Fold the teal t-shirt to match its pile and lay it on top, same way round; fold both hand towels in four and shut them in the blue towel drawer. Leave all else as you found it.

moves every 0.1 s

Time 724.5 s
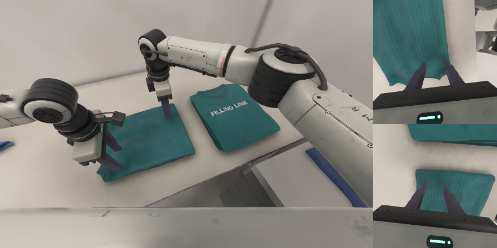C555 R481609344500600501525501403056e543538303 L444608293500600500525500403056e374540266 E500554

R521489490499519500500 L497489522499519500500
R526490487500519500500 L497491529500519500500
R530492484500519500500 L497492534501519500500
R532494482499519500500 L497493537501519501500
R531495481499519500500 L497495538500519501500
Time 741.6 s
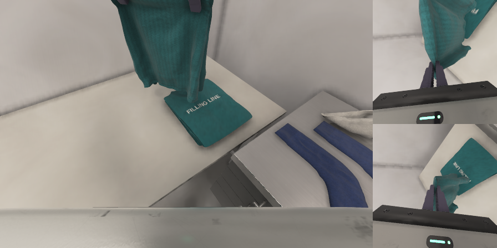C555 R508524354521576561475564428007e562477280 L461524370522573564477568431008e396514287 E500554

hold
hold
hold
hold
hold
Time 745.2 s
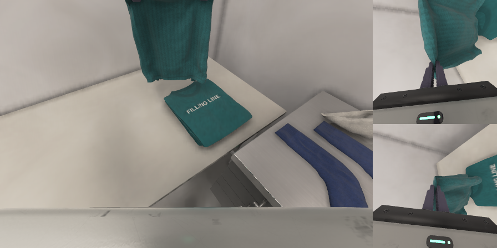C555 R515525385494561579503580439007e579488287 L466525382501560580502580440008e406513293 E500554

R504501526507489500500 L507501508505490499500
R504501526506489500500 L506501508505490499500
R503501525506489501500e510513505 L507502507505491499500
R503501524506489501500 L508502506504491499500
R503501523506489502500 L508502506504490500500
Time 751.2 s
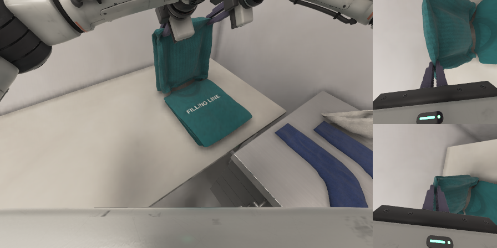C555 R524549408456556570530583453007e593517296 L484549382469559575532580450008e436520303 E500554

R514515477491500494500 L515515477493500496500e503501500
R516516476491500494500 L515515477493500495500
R515515476491499495500 L516515477493500495500
R515516477492499496500e512495492 L515516477494500496500
R514516478494500496500 L515516478495500497500
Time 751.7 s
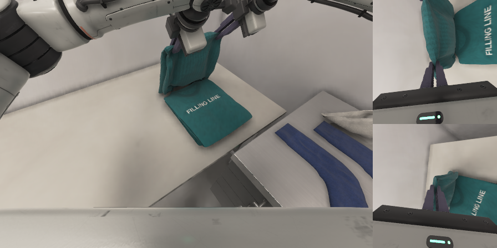C555 R532557395461570560538571441007e600514292 L492557369474570567538571441007e438523304 E500554

R513517479496500497500 L514517479496500498500
R513518479496500497500 L514518479496500498500e504501500
R514518480496500497500 L513518480496500497500e505497500
R513518480496500498500 L513518480496500497500e504494499
R513519480496500498500 L513519480496500498500e505494499
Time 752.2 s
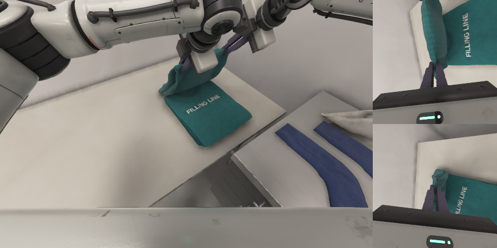C555 R540567384465576555541565436007e608515286 L500567358478575562541565436007e441523304 E500554

R513519480496500497500 L513519480496500498500
R512519480497500498500 L513519480497500498500
R512520480497500499500 L512519480498500498500e507502500
R513520480497499499500 L513519481498500499500e509496499
R512519481 L513519481498500499500
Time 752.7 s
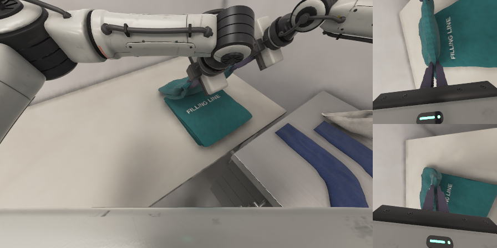C555 R546578373467580551543560433007e616517280 L506577347480579558543561433007e445523304 E500554

R512519482498500499500 L512520481498500499500
R511521482 L511521482498500499500
R511521482498500499500 L511520482498500499500
R512521482498500499500 L512521482498500499500
R511521482 L511521483
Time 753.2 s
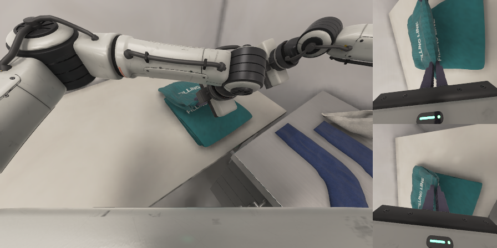C555 R553589363469582549544558431007e622521274 L513589337481581556544558431007e451529304 E500554

R510522483499500499500e509504489 L511522483
R510522484 L510522484
R510522485 L510522484
R510523484 L510522485
R510523484 L510523485
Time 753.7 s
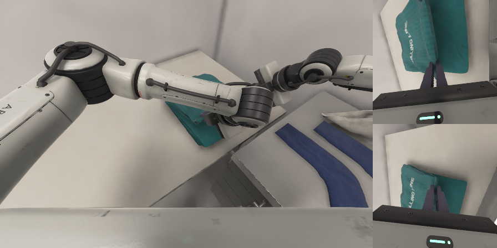C555 R558601354469582548544557431007e627526267 L518601328481581556544558431007e458537303 E500554

R510523484 L510523485e514511496
R509522486 L509521486e513508496
R506513492 L506513491e506505498
R502505497 L502505497e502504499
L500500499499500499500
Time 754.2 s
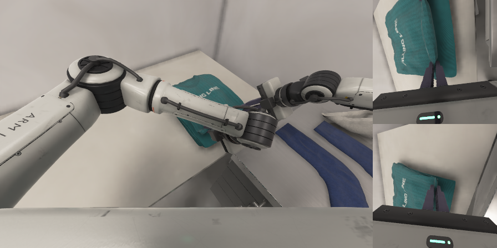C555 R562609349469582548544557431007e630529263 L522609323481581556544558431007e463541301 E500554

hold
hold
hold
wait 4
R502502495 L502502495499500499500
R504503490498500499500 L505504491497500497500
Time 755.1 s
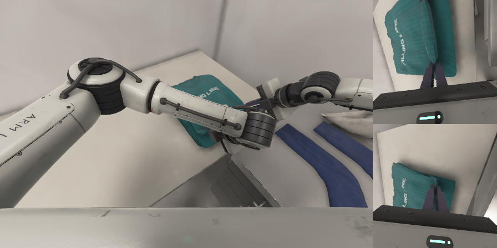C555 R562610348469582548544557431007e630529263 L522610322482582555544557431007e462542301 E500554

R505504487497500498500 L506504488496501496500
R504504489 L505503490497501497500
R502503493 L503502493498500498500
R502501497499500500500
hold
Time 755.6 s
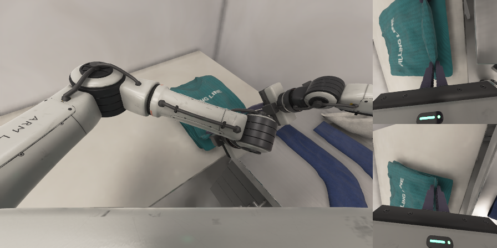C555 R564611343471584546545555429007e632530260 L524611318486585551546552428008e462543301 E500554

R500500501
hold
hold
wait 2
R500501499500500500519 L500500500500500500519
hold
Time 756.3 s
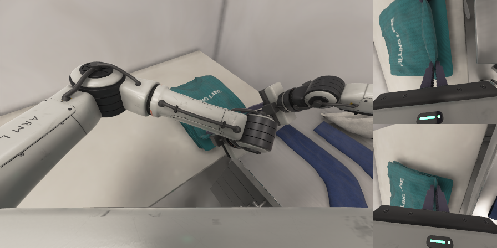C555 R564612344470584546545555429007e632530260 L524611318485584551546552428008e462543301 E500554

hold
R500500500
hold
hold
hold
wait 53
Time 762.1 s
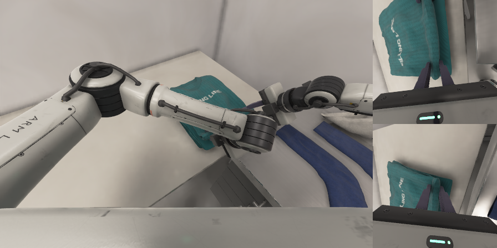C555 R564612344471584546545555429026e632530260 L524611318486585551546552428027e462543301 E500554

R504499494498500498500 L505500494497501497500
R508499488495500497500 L509499488495501494500
R509497486495500497500 L510497486494501494500
R508495486495499497500 L510494487494501494497
R509489486495500497500 L509489487495501494496
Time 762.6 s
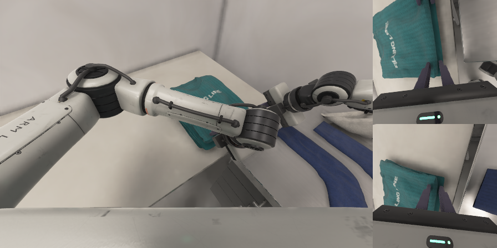C555 R568610337475589539548546425026e633529257 L529609312495590543550540423027e460545302 E500554

R508483487495500497500 L508483487496501494500
R506479490495500497500 L506479491496501495500
R504478495496500497500 L503478495496501496500
R502478498496500497500 L502478498497500497500
R500478499496500497500e496488506 L501478499498500498504e497486502
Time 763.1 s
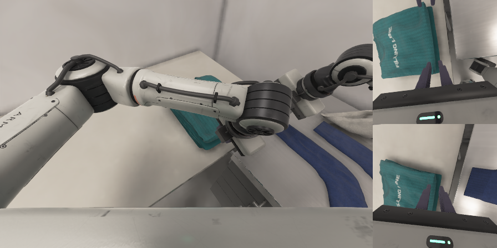C555 R570598333480593532550538422026e633526255 L531598308503593537551531420023e457542303 E500554

R500477500496500498500e496487506 L500477500498500499500e498479503
R500477500497500498500 L500476500498500499500e497476502
R500477501497500498500e498493504 L500476500497500499500e496479501
R499478501497500498500e495491507 L500478500497500499500
R499486500e496491504 L499487501
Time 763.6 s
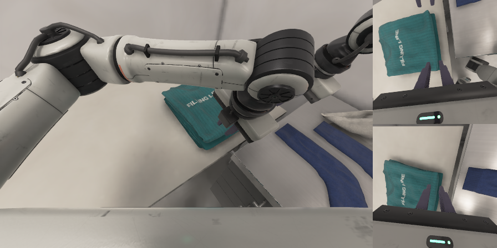C555 R570586334483595527551532420026e631520259 L531585308505594533552526419027e455531303 E500554

R500495500499500499500e498495502 L500495501
hold
hold
hold
hold
R506497498499499499500 L479499496498497499500e478494503
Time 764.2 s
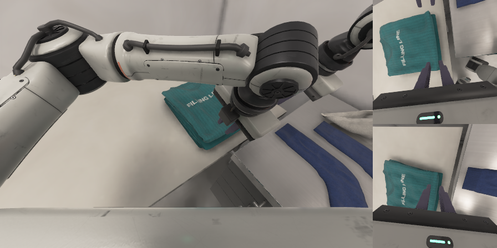C555 R570585333484595526552530420026e630519259 L530585308505594533552526419027e455530303 E500554

R513493495498497498500 L457497492495494498500e458489504
R514491493498497498500 L448495490494493498500e449495503
R514492493498497498500 L449495489494493498500e452500499
R515493492497497497500 L450497489493493499500e450502496
R514493492497497497500 L450497490493493499500e449493491
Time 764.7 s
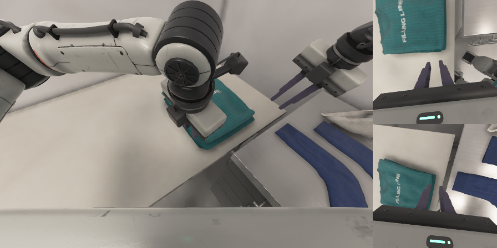C555 R578581329486597521558525422026e632519255 L503583303505597523563515424027e430529304 E500554

R513492491498497497500 L450496489494493499500e448490487
R513493490498497498500 L450496488494493499500e449496483
R512494490497496498500 L451496488493493499500
R512495490497497497500 L451498488493493499500
R511494489497497497500 L451498487494493499500
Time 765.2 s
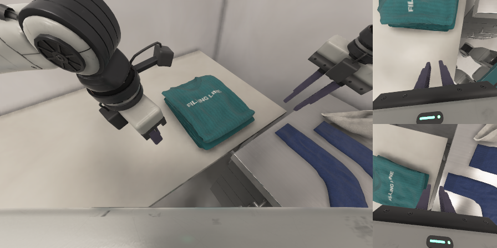C555 R585577324490598516563519425026e634519252 L477581296506599513573504432027e401528294 E500554

R510494488497497497500 L451498487494493499500
R510495488498497497500 L451499487493493499500
R509496488498496498500 L451500488494493499500
R508496488498495498500 L452500487496491500500
R508496487498494498500 L452500487497489502500
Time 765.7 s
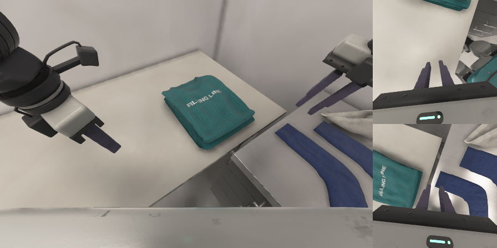C555 R590575317493599511570513430026e635521248 L450580290508600505582497443027e376531270 E500554

R508496486498494498500 L452500486498488502500
R508496485497494498500 L452500485499489502500
R508496485497494498500 L452500484499489502500
R508496485498493498500 L453500483498488502500
R507496484498493498500 L453500482498488502500
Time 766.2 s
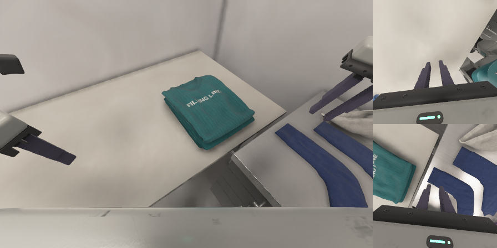C555 R594572309495600507578508438026e637523244 L424580281504600503593497463027e364532238 E500554

R507497483498494498500 L453500481498489502500
R507497482498494498500 L453500480499489502500
R507497482498494498500 L453500479499488502500
R506497481498493498500 L454500478498488502500e511501448
R505498481497493498500 L454500478498489501500e514501454
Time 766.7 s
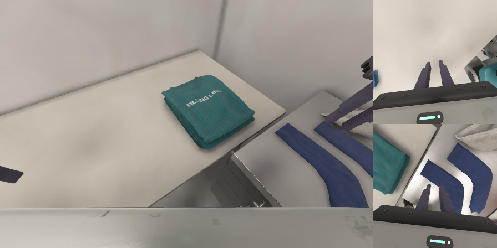C555 R598570299498600503585503448026e638526238 L399580270502600501599498483027e367531205 E500554

R505498481497494498500 L454500478499489501500e518493457
R505498482498494498500 L457500478499489502500e518487464
R503499488 L474500486499493502500e511491480
L491500496e504495494
R500501500
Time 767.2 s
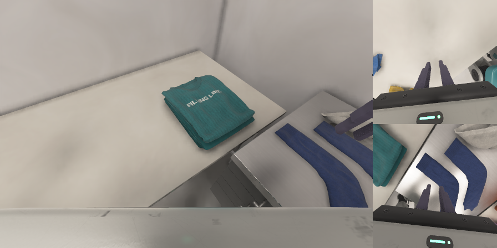C555 R599570293500600500589500454026e639529234 L384580262500600500600500496027e374528189 E500554

hold
hold
R500495500e500494501 L500495500e499495501
R500487500e500485501 L500487500e500487502
R500480500e500478500 L500480500e500478501
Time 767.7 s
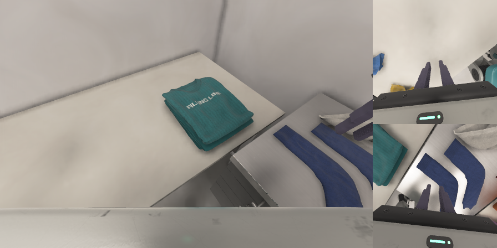C555 R599570293500600500589500454026e639531234 L384581262500600500600500496027e373530189 E500554

R500476500e500476500 L501476500e500475501
R500475500e500476501 L501475500e500475501
R500478500e500477500 L500478500e500477500
R500485500e500483500 L500485500e500483500
R500493500 L500494500e500493501
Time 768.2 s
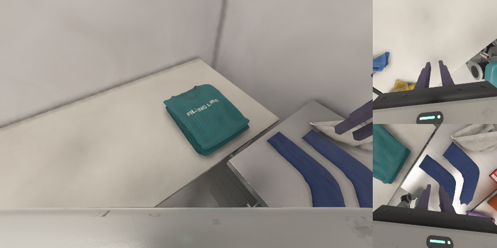C555 R599571293500600500589500454026e639530234 L384581262500600500600500496027e373528189 E500554

Le500500501
hold
L500499500
hold
R500500500 B499500500
B492500500
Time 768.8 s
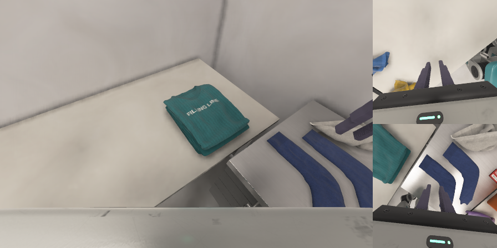C555 R599570293500600500589500454026e639529234 L384580262500600500600500496027e373528189 E500554

B478500500
B462500500
B450500500
B444500500
B444500500
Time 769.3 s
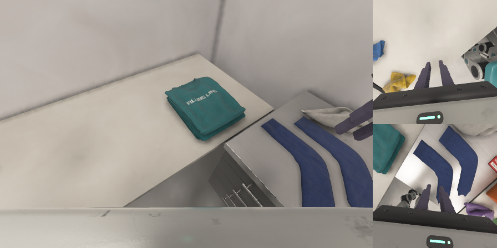C555 R599570293500600500589500454026e639529235 L384580262500600500600500496027e373528190 E500554

B448500500
B457500500
B470500500
B485500500
B497500501
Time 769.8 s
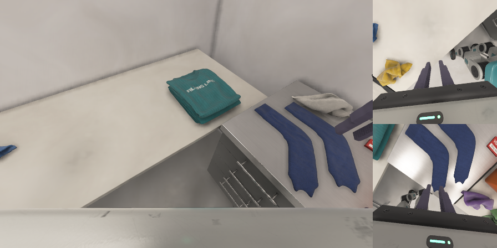C554 R599570293500600501589500454026e639530235 L384580263500600501600500496027e373528190 E500554

B502500506
B502500512
B500500518
B499500524
B499500529
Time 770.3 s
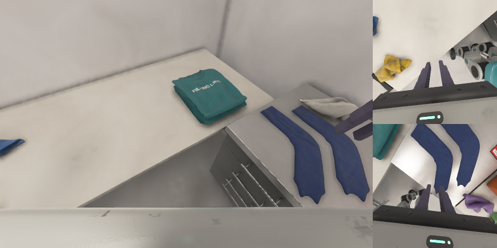C555 R599570293500600500589500454026e639529234 L384580262500600500600500496027e373528189 E500554

R499500501 B500500534
L499500499 B500500540
B500500545
B500500549
B500500554
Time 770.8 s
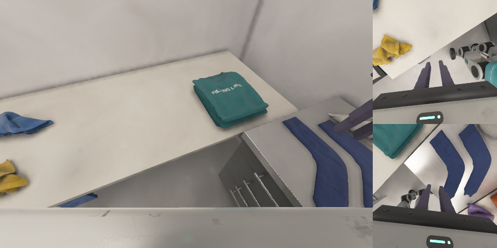C555 R599570293500600500589500454026e639529235 L384580262500600500600500496027e374528189 E500554

B500500559
R500500500500499500500 B500500563
B500500566
B500500569
B500500573
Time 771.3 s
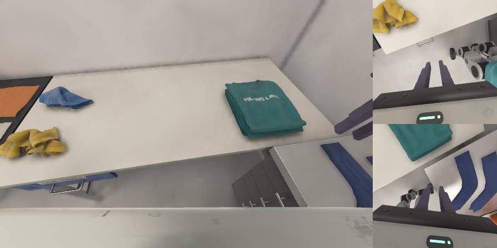C555 R599570293500600500589500455026e639529235 L384580262500600501600500496027e374528189 E500554

B500500576
R499500501 L500500499 B500500578
B500500580
R500500500 B500500582
B500500584
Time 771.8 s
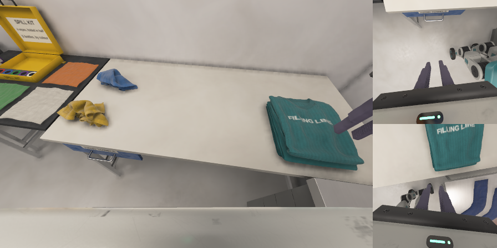C555 R599570293500600500589500455026e639529235 L384580262500600501600500496027e374528189 E500554

B500500585
B500500585
B500500585
B500500585
B500500585
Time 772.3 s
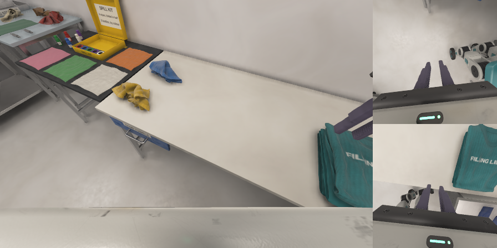C555 R599570293500600500589500455026e639529235 L384580262500600501600500496027e374528189 E500554

B500500584
B500500582
B500500580
B500500578
B500500576
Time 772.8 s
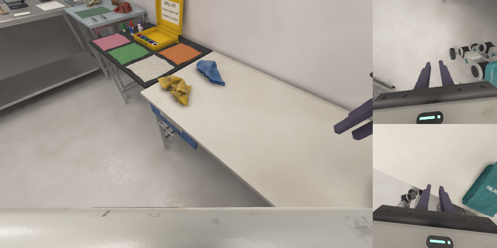C555 R599570293500600500589500455026e639529235 L384580262500600501600500496027e374528189 E500554

B500500574
B500500570
B500500566
B500500563
B500500559
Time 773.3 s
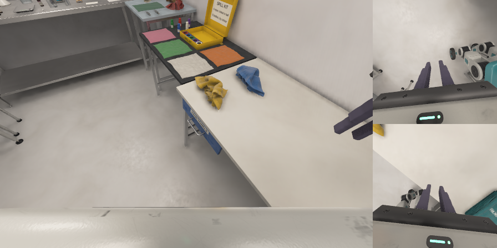C555 R599570293500600500589500455026e639529235 L384580262500600501600500496027e374528189 E500554

L500500501 B500500554
B500500550
B500500545
R501500499 B500500540
B500500535
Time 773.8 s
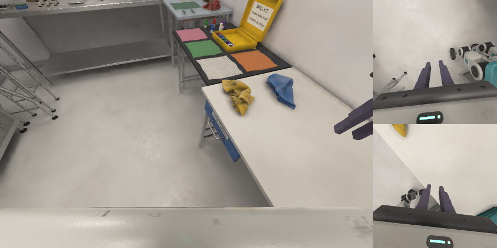C555 R599570293500600500589500455026e639529235 L384580262500600501600500496027e374528189 E500554

B500500530
B500500524
B500500518
R501500499500501500500 L501500501 B500500512
B500500507
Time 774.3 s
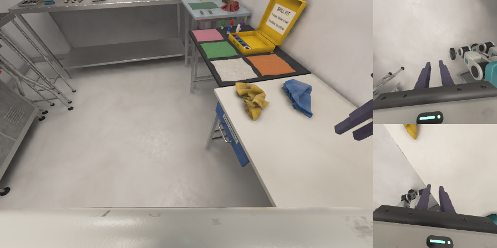C555 R599570293500600500589500454026e639529235 L384580262500600500600500496027e373528189 E500554

R500500500 B503500502
B512500500
B525500500
B538500501
B549500501
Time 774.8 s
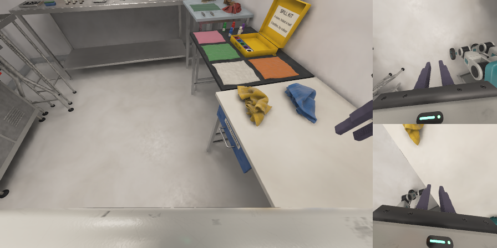C555 R599570293500600500589500454026e639529235 L384580263500600501600500496027e373528190 E500554

B557500500
B561500500
B561500501
B558500501
B552500500
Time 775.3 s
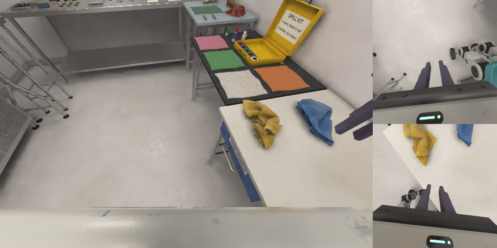C555 R599570293500600500589500454026e639529234 L384580262500600500600500496027e373528189 E500554

B542500500
B530500500
B516500500
B505500498
B500500492
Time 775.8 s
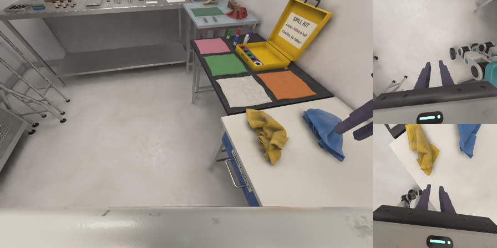C555 R599570293500600500589500454026e639529234 L384580262500600500600500496027e373528189 E500554

B501500482
B504500471
L500500502 B506500460
R501500500 B506500451
R501500499 B507500443
